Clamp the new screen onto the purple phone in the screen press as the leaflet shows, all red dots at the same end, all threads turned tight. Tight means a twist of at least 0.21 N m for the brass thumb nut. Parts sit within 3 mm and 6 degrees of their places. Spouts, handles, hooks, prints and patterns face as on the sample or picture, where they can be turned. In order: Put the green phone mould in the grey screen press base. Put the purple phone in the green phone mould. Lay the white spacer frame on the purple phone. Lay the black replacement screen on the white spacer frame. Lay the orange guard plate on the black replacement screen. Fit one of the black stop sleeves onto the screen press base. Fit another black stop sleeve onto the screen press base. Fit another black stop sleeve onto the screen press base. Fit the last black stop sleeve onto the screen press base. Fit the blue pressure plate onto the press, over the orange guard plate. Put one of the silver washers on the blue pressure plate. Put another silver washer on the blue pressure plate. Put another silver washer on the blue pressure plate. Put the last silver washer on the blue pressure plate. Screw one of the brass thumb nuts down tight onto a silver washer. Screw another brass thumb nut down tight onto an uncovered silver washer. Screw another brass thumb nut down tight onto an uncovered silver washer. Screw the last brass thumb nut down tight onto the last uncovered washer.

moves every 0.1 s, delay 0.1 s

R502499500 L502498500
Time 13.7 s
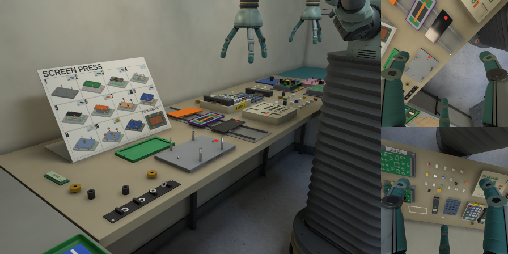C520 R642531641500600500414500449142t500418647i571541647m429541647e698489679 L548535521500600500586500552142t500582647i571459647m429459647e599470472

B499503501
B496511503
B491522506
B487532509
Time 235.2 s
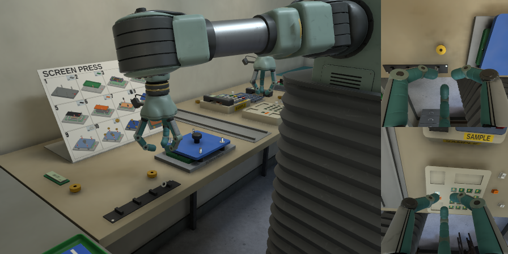C520 R578579582500600500592500539025t500480647i518510647m482510646e648507573 L482588442504600496519503598029t500523632i520489632m480489632e485514377

L500539481
L501526492
hold
hold
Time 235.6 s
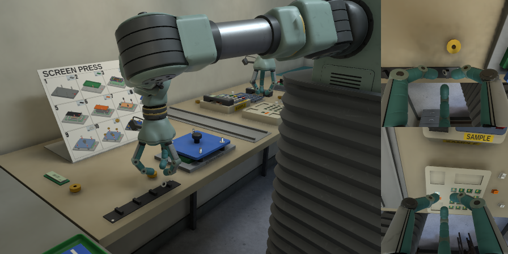C520 R578579582500600500592500539025t500480647i518510647m482510646e647507573 L482600436505600496519503598029t500523632i520489632m480489632e488514373

hold
hold
hold
L502504509502500503500
L503509517504500505500
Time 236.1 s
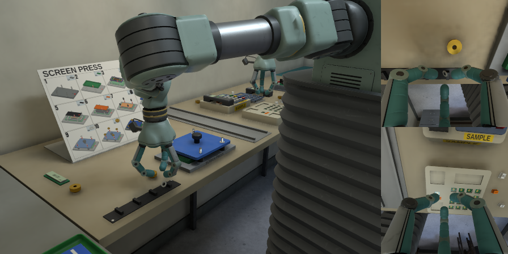C520 R578579582500600500592500539025t500480647i518510647m482510646e648507573 L482601436505600496519503598029t500523632i520489632m480489632e487515373

L504514517504500506500
L502515511
L500512503
L498506497
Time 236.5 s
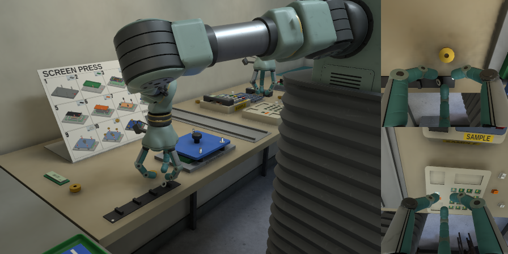C520 R578579582500600500592500539025t500480647i518510647m482510646e648507573 L482605440500600499519501598029t500523632i520489632m480489632e486517376

L496502495
L496499493
L496499493
L496500493m500500501
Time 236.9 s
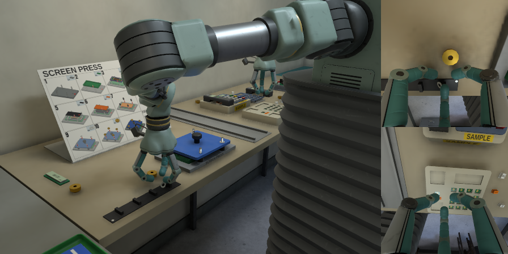C520 R578579582500600500592500539025t500480647i518510647m482510646e648507573 L481606439500600500519500598029t500523632i520489632m480489632e486517376

L496502494
L496502494
L497495495
L499487495499500499500m500497502
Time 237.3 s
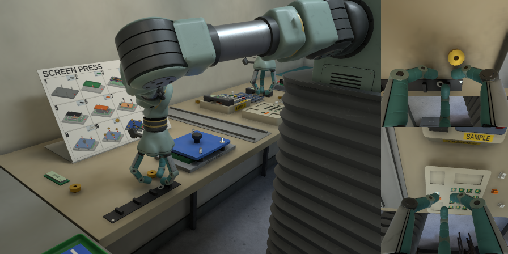C520 R578579582500600500592500539025t500480647i518510647m482510646e648507573 L479607437500600500519500598028t500523632i520489632m481491631e487516374

L505481496497500497500
L511479497496500495500m500499500
L511484498496500495500
L508490499
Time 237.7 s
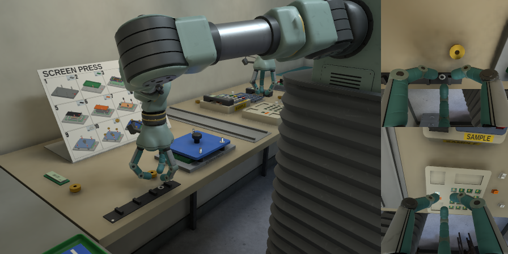C520 R578579582500600500592500539025t500480647i518510647m482510646e647507573 L481602436503600497519503598029t500523632i520489632m481488633e488515373

L504495500m500501500
hold
hold
hold
L500502498t500507500i506497500m494496500
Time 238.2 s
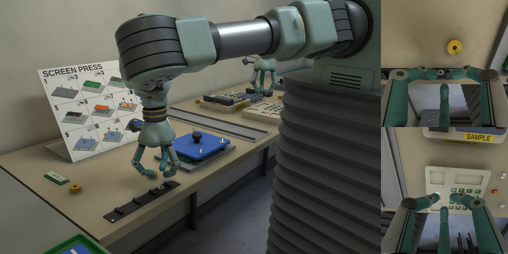C520 R578579582500600500592500539025t500480647i518510647m482510646e648507573 L482601436505600495519504598029t500523632i520489632m481489633e487515373

L498505496
L497508494i505497500
L496510494
L498512495m499500500
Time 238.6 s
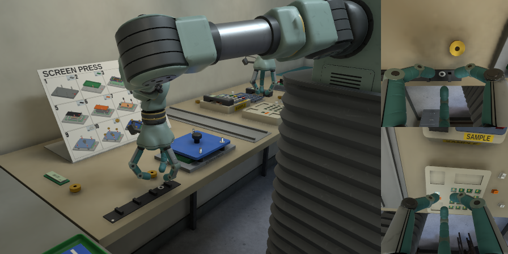C520 R578579582500600500592500539025t500480647i518510647m482510646e648507573 L481602435505600495519504598042t500529632i525486632m475485633e487515373

L499514498
L501514499
L501513500501500501500
hold
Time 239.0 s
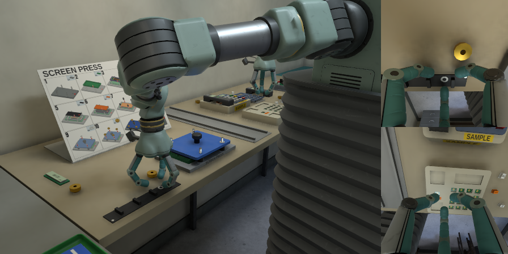C520 R578579582500600500592500539025t500480647i518510647m482510646e648507573 L480607434505600495519504598043t500530632i526485632m475485633e487516374

hold
hold
hold
L501499500499500500500t500495500i497502500m504502500
L501499500499500499500t500494500i496502500
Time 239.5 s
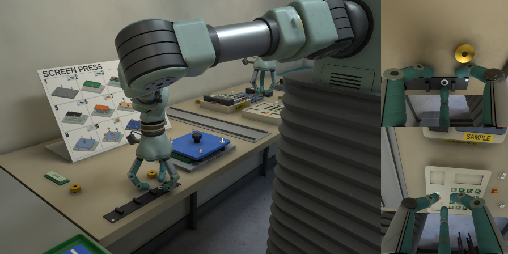C520 R578579582500600500592500539025t500480647i518510647m482510646e648507573 L480609434505600496519503598043t500530632i526485632m475485633e487517374

Li496502500m504503500
L501499500499500499500t500497500i496502500m504503500
Lt500498500i496502500m504502500
L501499500499500499500t500498500i496502500m504502500
